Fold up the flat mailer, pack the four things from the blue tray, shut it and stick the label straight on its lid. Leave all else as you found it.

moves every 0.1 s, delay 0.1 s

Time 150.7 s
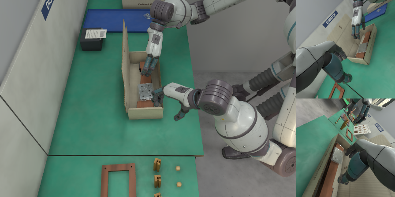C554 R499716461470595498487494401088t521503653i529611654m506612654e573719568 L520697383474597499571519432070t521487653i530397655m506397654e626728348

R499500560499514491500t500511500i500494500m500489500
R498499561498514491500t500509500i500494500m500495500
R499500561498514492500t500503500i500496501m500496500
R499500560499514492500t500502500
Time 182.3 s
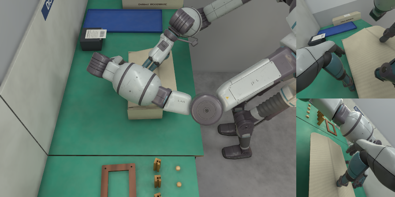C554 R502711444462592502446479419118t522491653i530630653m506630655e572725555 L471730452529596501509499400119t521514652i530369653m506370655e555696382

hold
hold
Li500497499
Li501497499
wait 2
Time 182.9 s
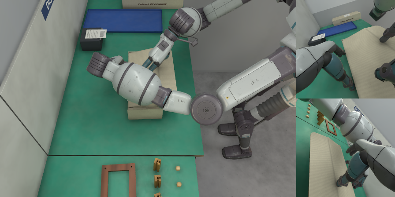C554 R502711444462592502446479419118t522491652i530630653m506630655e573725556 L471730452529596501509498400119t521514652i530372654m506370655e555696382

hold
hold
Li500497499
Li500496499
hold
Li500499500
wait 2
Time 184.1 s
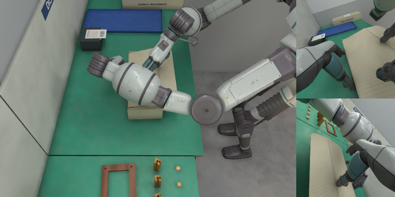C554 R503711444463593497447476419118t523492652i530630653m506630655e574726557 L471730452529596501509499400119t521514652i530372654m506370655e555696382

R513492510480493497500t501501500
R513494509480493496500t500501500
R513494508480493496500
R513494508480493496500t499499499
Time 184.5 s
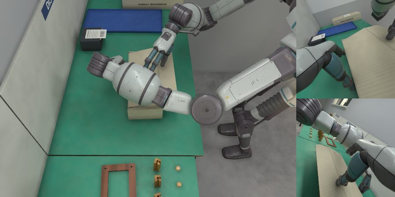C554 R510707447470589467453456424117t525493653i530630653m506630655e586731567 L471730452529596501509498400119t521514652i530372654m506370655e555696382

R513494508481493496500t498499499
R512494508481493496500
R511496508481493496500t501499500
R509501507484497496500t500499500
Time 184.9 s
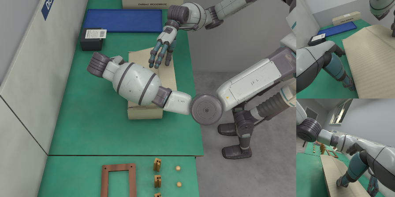C554 R516703449480578440457438434117t523492652i530630653m506630655e598735576 L471730452529596501509499400119t521514652i530372654m506370655e555696382

R505506506489501496500
R501513503496505495500t499499500
R497518501501508495500
R496521501503510495500
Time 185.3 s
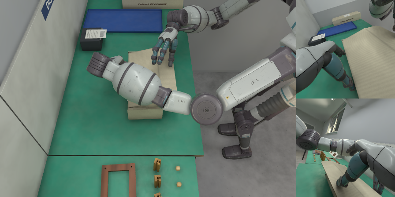C554 R518705451485568429453432444117t523493652i530630653m506630655e607738578 L471730452529596501509498400119t521514652i530372654m506370655e555696382

R496522502504511495500
R496522502504511495500
R495521501504511495500t498499499
R494520500505510495500
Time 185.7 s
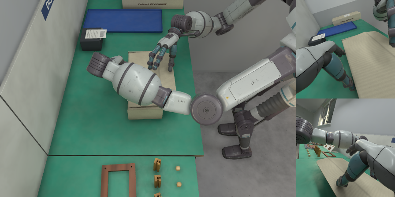C554 R517714451481573434441438449117t523493652i530630653m506630655e614744572 L471730452529596501509498400119t521514652i530372654m506370655e555696382

R493519500506508496500
R492517499506506498500
R492516498507504499500
R491515496507502500500
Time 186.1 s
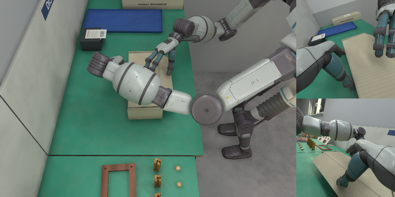C554 R514722452478580444429447453116t524494652i530630653m506630655e618748564 L471730452529596501509498400119t521514652i530372654m506370655e555696382

R489513496506501501500t495498500 Lt501500500i501497499
R488509496505498503500
R488506495504495504500t492501500
R491503497502496503500
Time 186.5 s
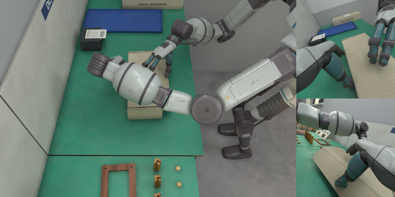C554 R510726451478585452428452449119t527490651i530630653m506630655e613747561 L471730452529596501509498400119t521513652i529371654m506370655e555696382

Rt491504500 Lt502501500i502498499
Rt490505500
R498502500t489505500 Li503497499
Rt488505500 Lt503500500
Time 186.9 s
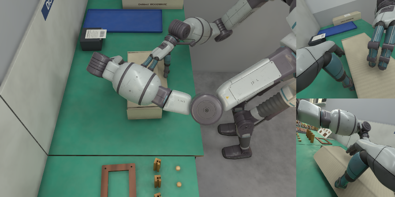C554 R508727450479586453429453447119t527488651i530630653m506630655e610746561 L471730452529596501509498400119t520514652i529371654m506370655e555696382

hold
Rt488505500 Lt504500500i504496499
R495499498506500502500t487505500 Lt504501500
R493497497513502502500
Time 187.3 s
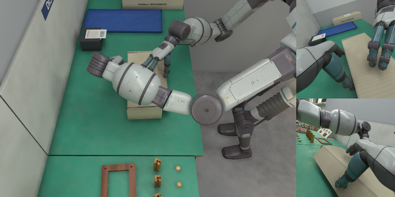C554 R509727450478586453429453447119t526488651i530630653m506630655e610746561 L471730452529596501509498400119t520513652i529371654m506370655e555696382

R492494495513501502500t487505500
R492491496511500502500
R493490497508498503500 Li505499500
R493489498506496503500t488508500 Lt504503499
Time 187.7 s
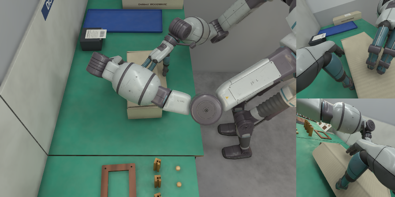C554 R506726449477592469427463442119t523485650i530630653m506630655e601744556 L471730452529596501510498401119t521512652i529369653m506370655e554696382

R494493499504496502500 Li505500500
hold
Lt504504498i505500500
Li505501501
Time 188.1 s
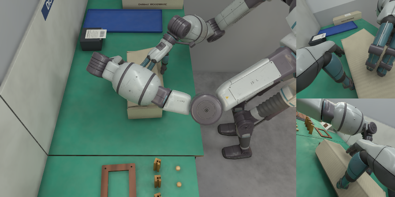C554 R505723448477594474429465439119t520488651i530630653m506630655e596742555 L471730452529596501510498401119t521512652i529369653m506370655e554696382

Lt505503499
Rt492505500 Lt504502499i505501501
Lt503499500i505502501
Rt493505501 Lt502498500
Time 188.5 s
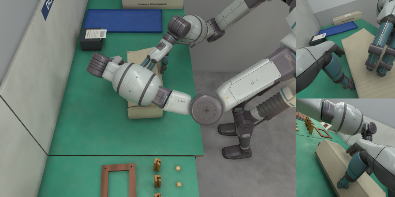C554 R505723448476594474429465439119t519488650i530630653m506630655e596742555 L471730452529596502510499401119t522513651i530369653m506370655e555696382

R497494500504498501500t494505501 Lt505497501
R494488500509496501500 Lt502497501
R492484498512495503500 Lt504498501i504503501
R492484496514494504500t493506500 Lt499498500
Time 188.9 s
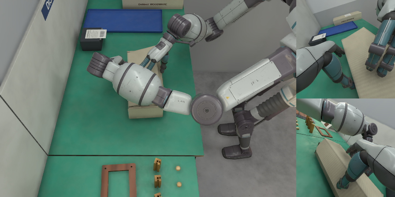C554 R504721448477595479430469436119t521487651i530630653m506630655e592739554 L471730452529596502510499401119t523511651i530368653m506370655e555696382

R493485495514493505500t493505500 Lt502499500i504504502
R493486494514491507500 Lt499498500i504505502
R494488493514489509500 Lt500499500
R496491493513488509500 Lt501508498i501507502m500502500
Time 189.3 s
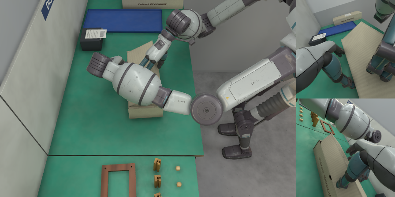C554 R502714447471596497437478425119t522489651i530630653m506630655e579731552 L471730452529596501510498401119t523510651i530368653m506370655e555696382

R498495495508491507500 Lt500511496i500512504m500506501
R498498498 Lt500500499i499518505m500509501
R498500501501497501500 Lt499491501i500517504m500509501
R498500501
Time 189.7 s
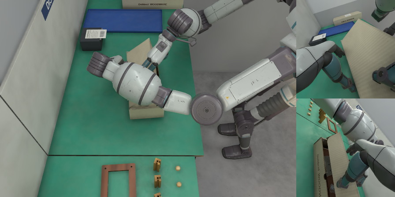C554 R501711445462592505447483417119t521490651i530630653m506630655e573726552 L471730452529596502510499401119t523518649i528375655m506375655e555696382

Rt494502500 Li502513503
R499503501499497501500
R504508503496493501500 Lt500498501
R507513505494490501500
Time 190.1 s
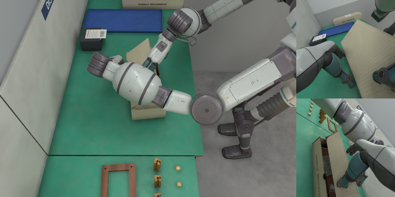C554 R501712445462592504448482417119t521490651i530630653m506630655e573726552 L471730452529596502510499401106t522507651i527381656m506381656e555696382

R508515507496489502500 Lt500499499
R508514505501490502500 Lt499519494i503487496m500489499
R507514503509493503500t494499500 Lt500508500i504484495
R507513500515496504500 Li505482495
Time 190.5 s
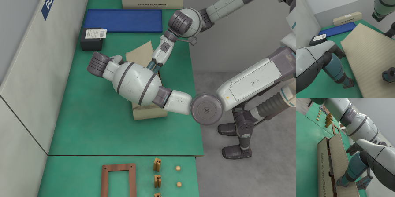C554 R505717446461592496459478412117t522493652i530630653m506630655e579729560 L471730452529596502510499401107t522508651i527382657m506379656e555696382

R508514497518500503500t497496500i502498501m500499500 Li505486495
R508515495519503503500t498499500i503496502m500498500 Lt500499501i506487496
R507514494519504504500i504495502m500497500
R506511495516504503500i503495502m500497500
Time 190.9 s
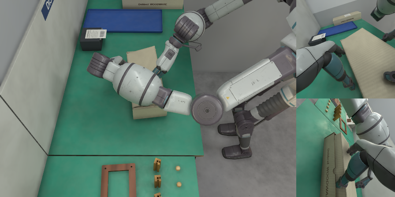C554 R508721446455588516458495410119t523487652i527630653m506630655e575726557 L471730452529596501510498400119t522513652i530367652m506370655e555696382

R503505497510502501500t499501501i502497501 Li501499500
Rt500497500i502501500m500503500 Li500501500
Li499502501
Li499503501
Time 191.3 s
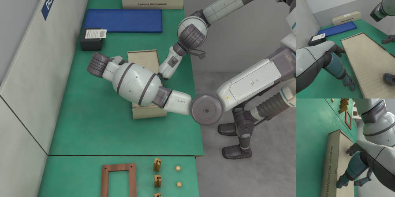C554 R510723445453583530454506411119t521488652i528628654m506627655e572725551 L471730452529596501509498400119t522514652i533363651m506370655e555696382

Li499504502
R500498500t500502501i502497501m500497500 L497495499t500494502i498506503m500502500
R500488500t500505501i501493501m500494500 L489481498t500491502i498508503m500506500
R500478500t500508501i500490501m500491500 L486469497t500488501i499510502m500509500
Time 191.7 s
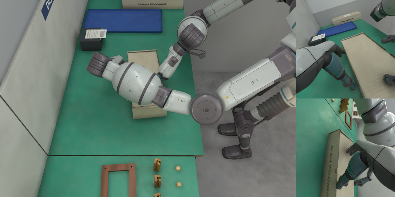C554 R510723446453583530454506411119t521487652i529629654m506630655e571725551 L471730452529596501509498400119t522512652i531367653m506370655e554695382

R499474502500500500500t500511501i500492500m500490500 L492464494500500502500t500489500i500511501m500511500
R494478511497502501500t500511501m500489500 L502469486499500504500t500491499i500511500m500511500
R483487530492505504500i500495499m500489500 L510476473499499508500t500491500i500510500m500511500
R475496546488507505500i500492499m500489500 L515484464500499511500t500490500i500510500m500511500
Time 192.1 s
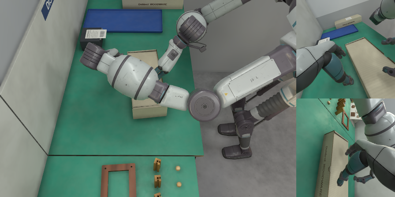C554 R509713448453583529453504412099t521498655i530617655m506618655e568721551 L468716448526596501509498400095t522498654i530382655m506383655e552689381

R471499553486508506500t500501498i500491499m500489500 L518488461500499511500t500489500i500511500m500511500e527505453
R470499553486508507500t500505499i500490500m500489500 L518488461500499511500t500489500i500511500m500511500
R471500553486509507500t500508499i500490500m500489500 L518488460499500511500t500491500i500510500m500511500
R471500553486509507500t500510500i500489500m500489500e533504540 L515491466499500509500t500491500i500510500m500511500
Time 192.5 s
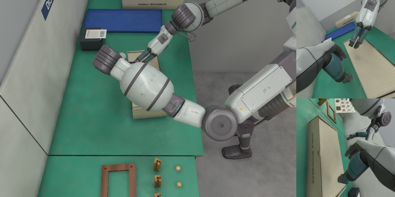C554 R496712468449584518444483419081t522504654i530607654m506604655e579725570 L475709432509600500511499401069t522485653i530395655m506397655e563691361

R471499553486508507500t500511500i500489500m500488500e532502536 L508495482t500492500i500511500m500511500
R470500554486508507500t500511500i500489500m500494500 Lt500491500i500511500m500511500
R470501554486509507500t500511500i500495500m500495500 L499501502500500499500t500491500i500511500m500511500
R470502553486509506500t500510500i500495500m500496500 L499501501t500490500i500511500m500511500
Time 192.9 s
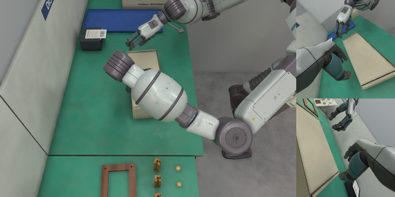C554 R483711490443582507437462433055t522516653i530593655m506591655e593726585 L479706423500600499511499401045t522475654i530409655m506410655e571692352

R471500552486509507500t500505500i500499500m500499500 L500500499500500500500t500490500i500511500m500511500
R471500552487509507500t500504499i500494499m500497499 L500500499t500489500i500507500m500506500
R471501553487509507500t500499500i500499500m500499500 Lt500496500i500507500m500505500
R471502552486508507500t500503500i500499500 Lt500496500
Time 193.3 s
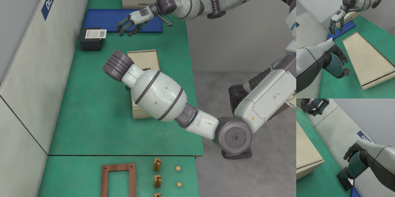C554 R469711513437577497433444452042t522525653i530588654m506588654e604728592 L479707423500600499511499401021t522463654i530421655m506423655e571692352

R471503550487508506500t500504500i500499500m500499500 Lt500498499i500504499m500503499
R470510541489508505500t501513498i500492499m500496499 Li500501500m500500499
R470525522493505504500t500501500i500500501m499500500
R475533506497502502500t500499500i500502500m500501500 Lt499499500m500499500
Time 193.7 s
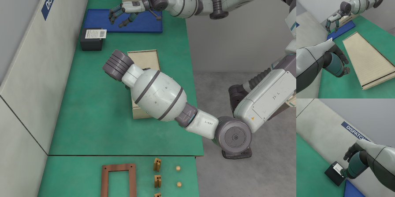C554 R455712533430571490433431472035t522530653i530585654m506586654e608731592 L478707423500600499511499401013t522459653i530426655m506426654e570692352

R486521500t499496501
R496506499500501501500
hold
hold
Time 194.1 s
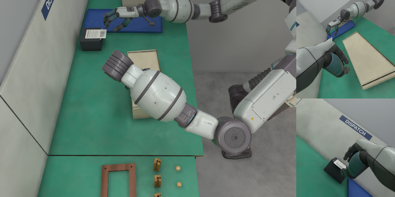C554 R448721535429569489434429476037t521529653i530587654m506587654e607733588 L478707423500600499511499401013t521458653i530425655m506425654e570692352

R492508498
R483516496
R480518495
R482515495
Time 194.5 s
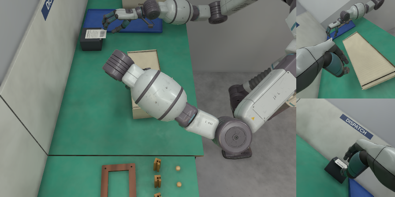C554 R445724534429569489434428476037t521529653i530587654m506587654e605733585 L479707423500600499511499401013t521458653i530425655m506425654e570692352

R485510496
R488504498
R493501499
hold
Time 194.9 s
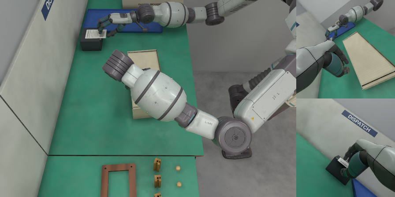C554 R438728532428569489434428476037t521529653i530587654m506587654e600733582 L478707423500600499511499401013t521458653i530425655m506425654e570692352

hold
hold
Rt500504500i500498500m500497500
Rt500506500i500497500m500496500
Rm500496500
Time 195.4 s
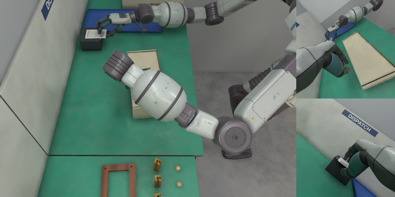C554 R438728532428569490434428476034t521531653i530586654m506585654e599733582 L478707423500600499511499401013t521458653i530425655m506425654e570692352

Rt500504500i500497500m500496500
Rt500504500i500497500m500496500
Ri500497500m500496500
Rt500504500i500497500m500496500
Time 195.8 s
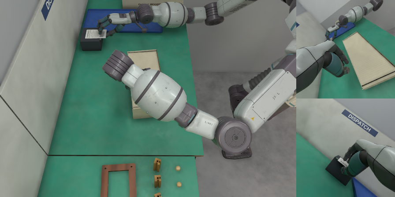C554 R438728532429569490434429476024t522537653i530582654m506580654e599733582 L478707423500600499511499401013t521458653i530425655m506425654e570692352

Rt500504500i500497500m500496500
Rt500504500i500497500m500496500
Rt500504500i500497500m500495500
Rt500504500i500497500m500495500
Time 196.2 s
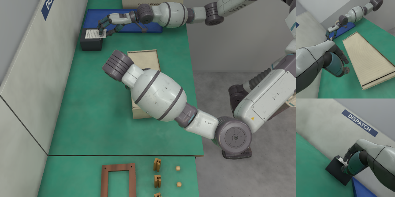C554 R438728532429569490434429476015t522541653i530578654m506575654e599733582 L478707423500600499511499401013t521458653i530425655m506425654e570692352

Rt500504500i500497500m500495500
Rt499504500i500497500m500495500
Rt499504500i500497500m500495500
Rt500504500i500496500m499500500
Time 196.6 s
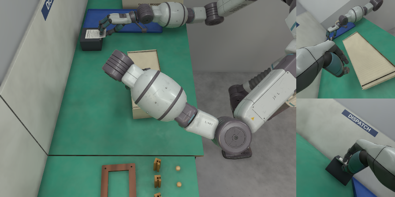C554 R438728532428569490434428476006t522546653i530575654m506570655e599733582 L478707423500600499511499401013t521458653i530425655m506425654e570692352

Rt500505500
Rt500505500i500496500m500501499
Rt500503498i500499499m501497499
Rt501505498i500496499m501495499
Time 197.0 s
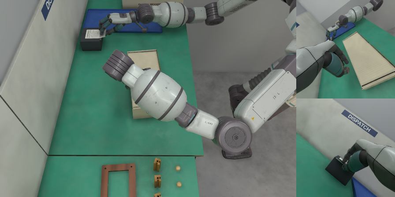C554 R438728532428569490435428476003t521548654i530573655m505570655e600733582 L479707423500600499511499401013t521458653i530425655m506425654e570692352

Rt501508497i500494498m500495499
hold
R500502499i500495498
Rt501506498
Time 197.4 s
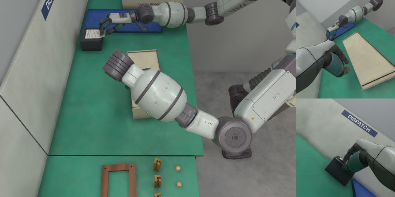C554 R438728532428569489435428476000t521550653i530572654m506569655e599733582 L478707423500600499511499401013t521458653i530425655m506425654e570692352

R500501500
R500498500
R500492499
R500486499
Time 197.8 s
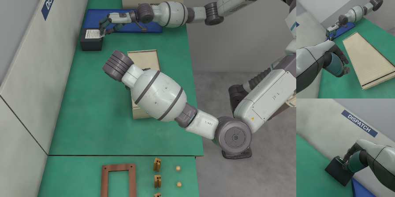C554 R438727532428569490435428476000t521551652i530572654m505568655e599732582 L478707423500600499511499401013t521458653i530425655m506425654e570692352

R500481499i500494498m501496498
R500478499
R498474500i500496499
R497470499
